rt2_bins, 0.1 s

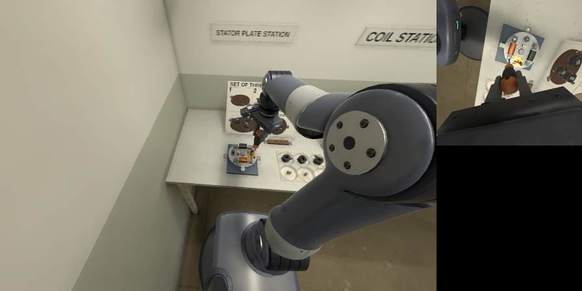R 420 33 1082, -1 1 -100, 82 58 0, 31. Base. Head 6 53. Camera 15 161 1531, 60 6 -79, 10 -100 0

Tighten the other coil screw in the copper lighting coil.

0 128 128 128 129 127 173 255 128 128 128 128 128
